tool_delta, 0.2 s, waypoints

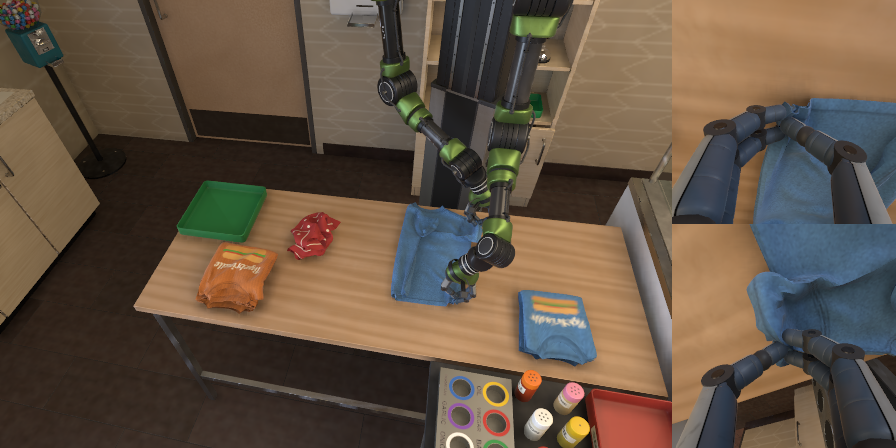R 414 1125 1036, 4 100 -1, -83 4 56, 0, tips 0 -5 140, 12 7 144, -12 7 144. L 298 1149 760, 3 100 0, -98 3 22, 0, tips 0 5 141, 12 -7 144, -12 -5 143. Base. Camera 1190, -4 73 68, 100 6 0

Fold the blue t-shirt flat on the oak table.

R512529475506498487500t500519488i500483492m500482491 L500514490509500500500t500481488i500518491m500516492 B500500499
